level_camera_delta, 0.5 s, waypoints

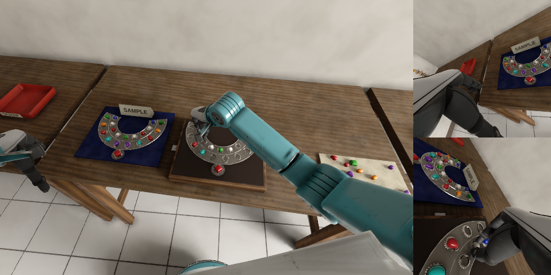R -20 542 431, -1 100 1, -53 -1 85, 5, tips 15 31 125, 16 58 126, 7 44 72. L -371 394 218, -1 100 1, 53 2 -85, 96, tips 15 12 123, 21 -106 124, 4 -106 125. Base. Head -12 53. Camera 593, 0 80 60, 100 0 0

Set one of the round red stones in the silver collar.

R521469500500500500506t500497500i499507500m500500502 B499500500 E498500
